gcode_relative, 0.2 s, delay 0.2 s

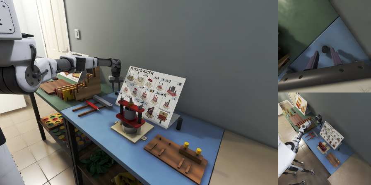R 930 132 41, 0 0 -100, 72 -69 0, 38. Base. Camera 66 -458 456, 85 37 -38, 42 -91 6

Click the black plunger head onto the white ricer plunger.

G91 G1 X0.7 Y-0.6 Z-5.1
